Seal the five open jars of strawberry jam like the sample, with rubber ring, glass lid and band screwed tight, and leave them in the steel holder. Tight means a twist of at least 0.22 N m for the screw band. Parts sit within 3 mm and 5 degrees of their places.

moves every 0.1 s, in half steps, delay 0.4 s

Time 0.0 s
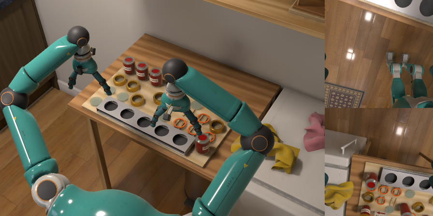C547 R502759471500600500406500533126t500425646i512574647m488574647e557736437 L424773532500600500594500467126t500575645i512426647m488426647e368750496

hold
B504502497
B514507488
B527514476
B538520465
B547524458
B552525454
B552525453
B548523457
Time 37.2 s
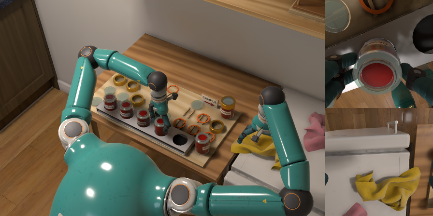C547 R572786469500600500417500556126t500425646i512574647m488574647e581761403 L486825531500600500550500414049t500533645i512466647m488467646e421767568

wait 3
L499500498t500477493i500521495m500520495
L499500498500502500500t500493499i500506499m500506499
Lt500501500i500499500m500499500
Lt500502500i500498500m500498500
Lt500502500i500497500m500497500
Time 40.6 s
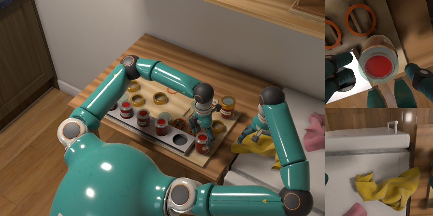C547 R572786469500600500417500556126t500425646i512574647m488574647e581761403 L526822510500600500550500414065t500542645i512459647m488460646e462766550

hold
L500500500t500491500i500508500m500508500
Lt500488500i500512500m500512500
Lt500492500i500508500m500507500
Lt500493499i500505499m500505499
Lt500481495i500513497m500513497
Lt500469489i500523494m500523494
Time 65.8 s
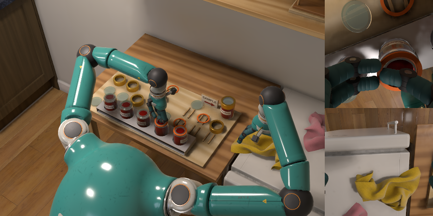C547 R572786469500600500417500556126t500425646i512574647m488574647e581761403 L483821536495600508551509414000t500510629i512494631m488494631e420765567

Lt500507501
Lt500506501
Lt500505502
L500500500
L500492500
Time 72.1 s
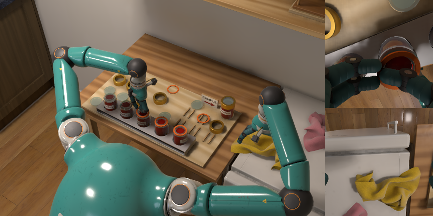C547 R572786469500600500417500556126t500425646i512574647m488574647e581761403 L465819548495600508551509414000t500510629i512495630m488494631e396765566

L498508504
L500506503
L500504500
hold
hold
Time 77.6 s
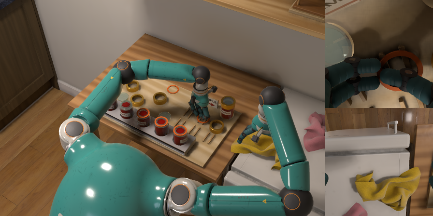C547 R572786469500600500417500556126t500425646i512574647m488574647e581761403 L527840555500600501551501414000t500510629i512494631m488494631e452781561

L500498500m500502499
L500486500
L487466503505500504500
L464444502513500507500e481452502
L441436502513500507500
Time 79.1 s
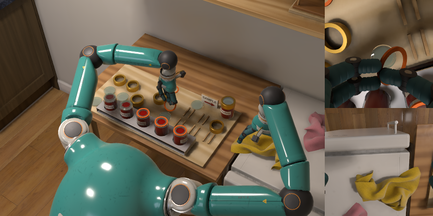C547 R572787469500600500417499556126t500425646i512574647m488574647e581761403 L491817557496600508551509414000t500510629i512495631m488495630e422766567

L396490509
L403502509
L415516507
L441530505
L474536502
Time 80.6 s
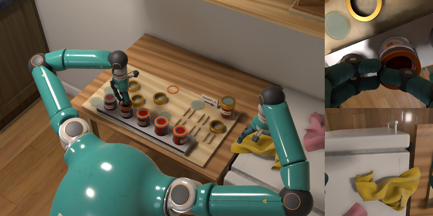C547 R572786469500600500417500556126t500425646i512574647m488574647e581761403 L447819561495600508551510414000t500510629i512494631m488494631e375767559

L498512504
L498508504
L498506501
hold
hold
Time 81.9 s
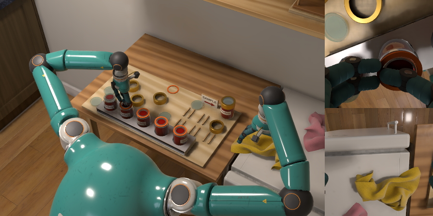C547 R572786469500600500417500556126t500425646i512574647m488574647e581761403 L447821561495600508551510414000t500510629i512494631m488494631e375768559

Lt500507502
hold
L500500500t500504502
L500492500t500503502m500500499
L505484504499500498500
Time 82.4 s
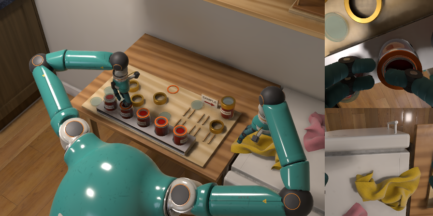C547 R572786469500600500417500556126t500425646i512574647m488574647e581761403 L447821561495600508551510414012t500516628i512487631m488487631e375768559

L528478524492500496500t500498500e519492508
L554476547487500493500t500495499e542494518
L573490562491500495500e564498527
L580508567e577508531
L582518568e583512529
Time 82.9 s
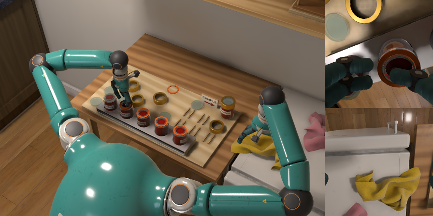C547 R572786469500600500417500556126t500425646i512574647m488574647e581761403 L448819561496600508551509414018t500521630i512486631m488486631e375767559

L582526568t500499500
L582532568502500499500
L581536566
L579540563
L575546561
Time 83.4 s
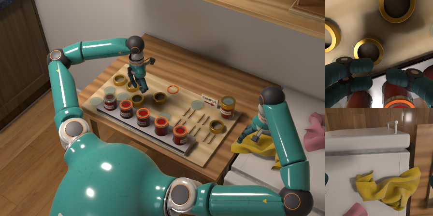C547 R572786469500600500417500556126t500425646i512574647m488574647e581761403 L466818577499600500551501414014t500516629i512486631m488486630e393768566

L567554554
L554558544
L535552529
L515544513
L504524505
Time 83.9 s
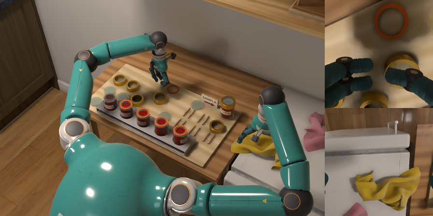C547 R572786469500600500417500556126t500425646i512574647m488574647e581761403 L488828595499600500551501414013t500516630i512486631m488486630e418775570

hold
hold
hold
L501508502
L503514500
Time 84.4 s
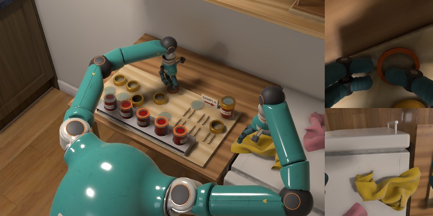C547 R572786469500600500417500556126t500425646i512574647m488574647e581761403 L496840601499600501551501414013t500516630i512486631m488486630e428782570

L503514500
L500510500
L500508500
hold
hold
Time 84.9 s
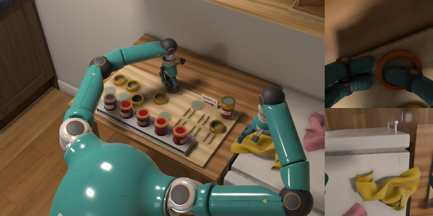C547 R572786469500600500417500556126t500425646i512574647m488574647e581761403 L497841601499600501551501414013t500516630i512486631m488486630e428783570

Lt500496500i500505500m500505500
hold
Li500505500
Lt500497501i500505501m500504501
Lt500497501i500504501m500504501
Lt500497501i500504501m500504501
Lt500497500i500503500m500504500
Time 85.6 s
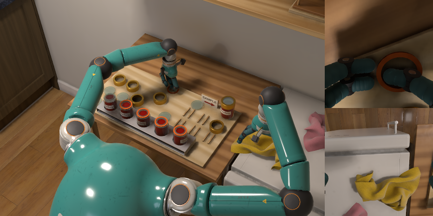C547 R572787469500600500417500556126t500425646i512574647m488574647e581761403 L497842601500600501551501414007t500513629i512489630m488489630e428783570

Lt500501500i500501500m500499500
Lt500499499i500501499m500501499
hold
Li500502500
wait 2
L499494498
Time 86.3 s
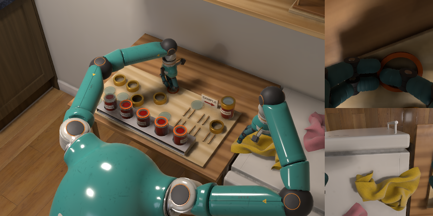C547 R571786469500600500417500556126t500425646i512574647m488574647e581761403 L497842602500600501551501414000t500510629i512493630m488493630e428783570

L496480498500500503500
L481456492506500505500t500498499i500502499
L462438484513500507500e458450502
L442436474512500506500
L428444469m500501500
L420452468
L419456467
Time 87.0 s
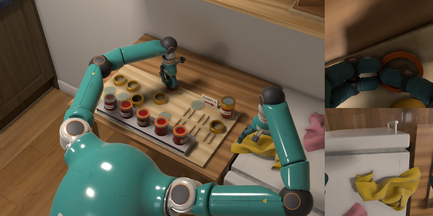C547 R572787469500600500417500556126t500425646i512574647m488574647e581761403 L495837601498600503551504414000t500510629i512494631m488493630e427780570

L418458465
L416462463
L414466463
L412470464
L412474464
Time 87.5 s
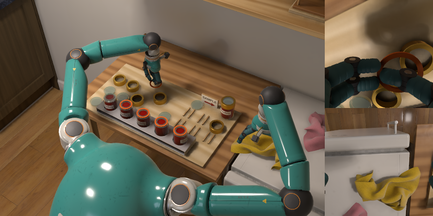C547 R572786469500600500417499556126t500425646i512574647m488574647e581761403 L476823593495599509551510414000t500510629i512494631m488494630e406770569

L412476464
L411482463
L412492464
L423510469
L441524475
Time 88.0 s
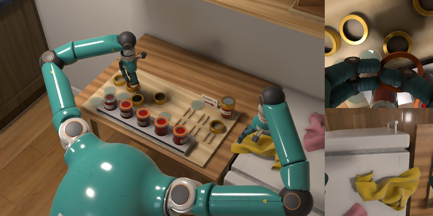C547 R572786469500600500417499556126t500425646i512574647m488574647e581761403 L452814583496600509551510414000t500510629i512494631m488494630e382767562

L467532487
L489534496
L500522500
hold
hold
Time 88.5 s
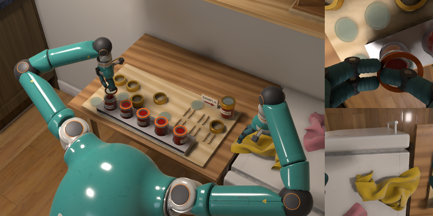C547 R571786469500600500417499556126t500425646i512574647m488574647e581761403 L431814574496600509551510414000t500510629i512494631m488494630e362768550

hold
L503502498504500502500
L504504495506500505500
L502506496505500504500
L502506499
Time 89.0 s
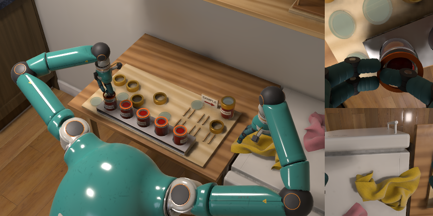C547 R572786469500600500417500556126t500425646i512574647m488574647e581761403 L429819573495600508551509414000t500510629i512494631m488494630e360768549

L498504501
L498502504
L498502504
hold
L500502500
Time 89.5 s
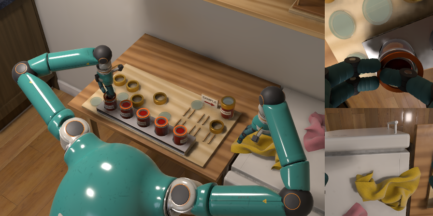C547 R572786469500600500417500556126t500425646i512574647m488574647e581761403 L430820573493599511551513415000t500510629i512494631m488494630e361768549

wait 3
Lt500499500m500500501
Lt500501500i500501500m500501500
Lt500502500i500498500m500498500
Lt500503500i500497500m500497500
Lt500506500i500491500m500492500
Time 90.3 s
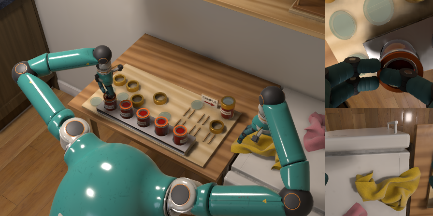C547 R572786469500600500417500556126t500425646i512574647m488574647e581761403 L430820573493599511551513415000t500510629i512494631m488494630e361768549

Lt500504500
hold
Li500498500
hold
hold
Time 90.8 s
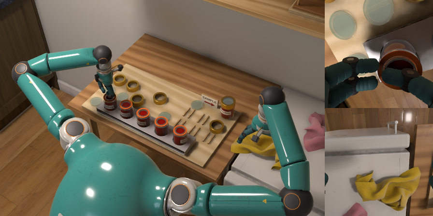C547 R572786469500600500417500556126t500425646i512574647m488574647e581761403 L430820573493599511551513415005t500513629i512491631m488491631e361768549

L500494500
L500482500
L500468500
L500458500
L500464500
L500480500
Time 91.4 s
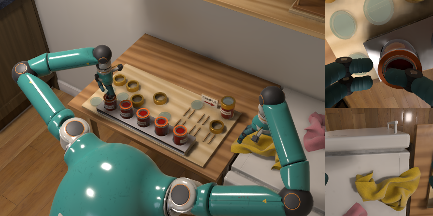C547 R572786469500600500417500556126t500425646i512574647m488574647e581761403 L430819573493599511551513415013t500515629i512485631m488486631e361768549

hold
hold
hold
Lt500502503i500498502m500498502
Lt500515512i500486511m500485511
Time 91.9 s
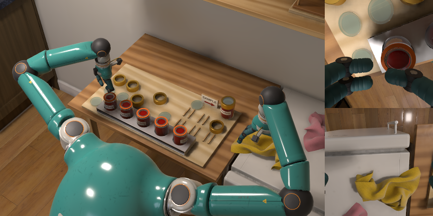C547 R572786469500600500417500556126t500425646i512574647m488574647e581761403 L430811573493599511550513415013t500515629i512485631m488486631e362767550

Lt500535518i500464517m500464518
Lt500550514i500451514m500451514
Lt500542505i500456505m500456505
Lt500527498
Lt500512497i500488497m500487497
hold
Lt500502499m500498499
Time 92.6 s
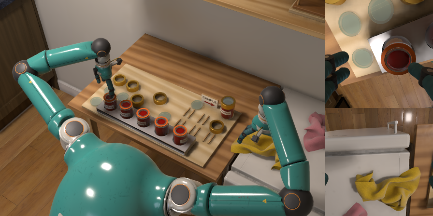C547 R572786469500600500417500556126t500425646i512574647m488574647e581761403 L430812573493599511551513415094t500556649i512445649m488445649e362767550

L497500502495502496500t500489500i500508500m500508500
L488500507483506491500t500488500i500512500m500512500
L480502510481510489500t500489500i500512500m500512500
L477504510491514495500t500492499i500511499m500511499
L475506509497516500500i500511500m500511500
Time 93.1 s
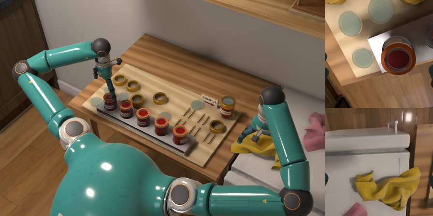C547 R572786469500600500417500556126t500425646i512574647m488574647e581761403 L430812573493599511550513415126t500574646i512427647m488427646e362767550

L473508511500518500500t500495500i500512500m500512500
L471514512500520500500t500494500i500512500m500512500
L471518512501520502500t500493500i500512500m500512500
L474522512501520502500t500492500i500505500m500510500
L477526510500522500500t500492500i500505500m500505500
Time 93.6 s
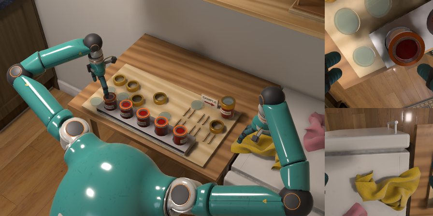C547 R572786469500600500417500556126t500425646i512574647m488574647e581761403 L424813575500600501540501408095t500558646i512446647m488446647e357768546

L480530507500522500500t500491500i500504500m500504500
L483532508500520500500t500491500m500502500
L486532505500520500500t500495500i500506500m500507500
L490532503500520500500t500499500i500501500m500501500e494508495
L492530503501518502500t500494499i500505499m500505499
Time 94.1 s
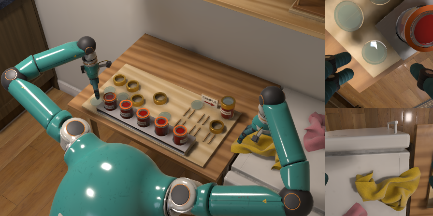C547 R572786469500600500417500556126t500425646i512574647m488574647e581761403 L417819578500600501521501402072t500548646i512458647m488460647e353768541

L497526502500516500500t500498500i500499500m500498500
L497524500500514500500
L497522500500514500500
L498520501500512500500
L500518500500508500500m500499500
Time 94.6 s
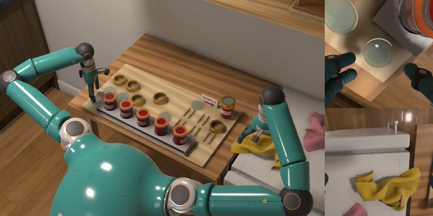C547 R572786469500600500417500556126t500425646i512574647m488574647e581761403 L414827580500600502503502400058t500539645i512464646m488465646e351770539

L500514500
L500512500500502500500
L500508500
hold
hold
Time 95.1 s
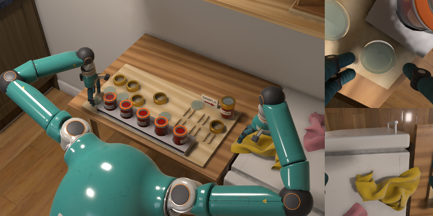C547 R572786469500600500417500556126t500425646i512574647m488574647e581761403 L414833580500600501493501400060t500540646i512462647m488462647e350770539

hold
L501512502
L503524500
L502524499
L500518500
hold
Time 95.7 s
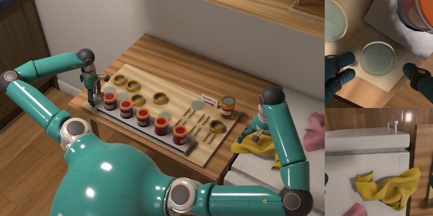C547 R572786469500600500417500556126t500425646i512574647m488574647e581761403 L414834580500600501492501400060t500540646i512462647m488462647e350770539

hold
hold
Lt500492500i500505500m500508500
Lt500490500m500510500
Lt500490500m500505500
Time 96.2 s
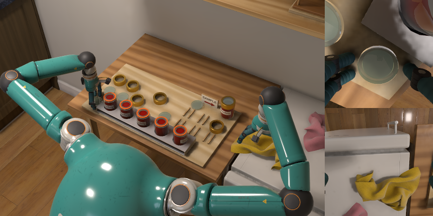C547 R572786469500600500417500556126t500425646i512574647m488574647e581761403 L414838580500600501492501400060t500539645i512462647m488462647e351770540

Lt500495500i500505500m500505500
Lt500495500i500505500
Lt500495500i500505500
hold
Lt500498500i500501500
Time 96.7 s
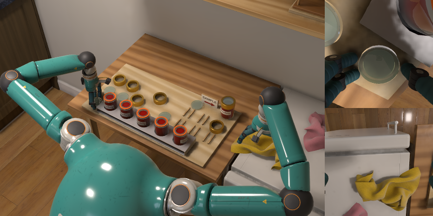C547 R572787469500600500417500556126t500425646i512574647m488574647e581761403 L414838579500600500492500400052t500536646i512466647m488469647e351770540

Lt500495499i500502499m500503499
hold
Lt500494499
L498508501
hold
Li500502500
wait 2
L500496503
L500482503503498500500
L501454502503486500500t500496500
L503434498502474499500
L510426493502470499500
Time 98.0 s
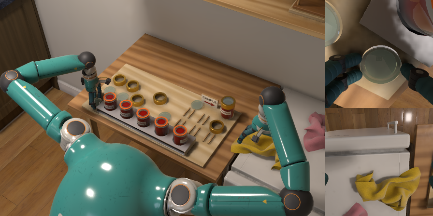C547 R572786469500600500417500556126t500425646i512574647m488574647e581761403 L414838579500600500492500400048t500536645i512471646m488471646e351770540

L515424491500468500500
L525430486498466501500
L534436479500466500500
L547448469500468500500
L555464463499468498500
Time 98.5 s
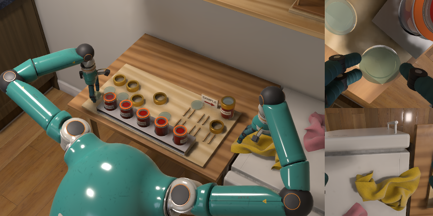C547 R572786469500600500417500556126t500425646i512574647m488574647e581761403 L415825579500600502508502400047t500535646i512470646m488471646e351769539

L556488462499468498500
L552506465500472500500
L533522477498482501500
L513530490
L502522499
